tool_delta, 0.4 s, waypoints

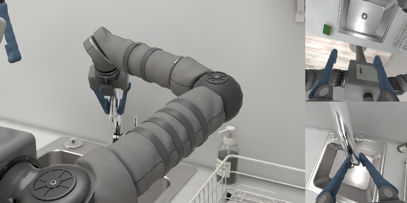R -99 435 1197, 4 81 58, 100 0 -7, 20. L -357 234 978, 0 100 0, 92 0 -38, 124. Camera 677, 1 33 94, 100 -2 0

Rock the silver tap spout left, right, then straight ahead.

R501437500498498504498 L499500500
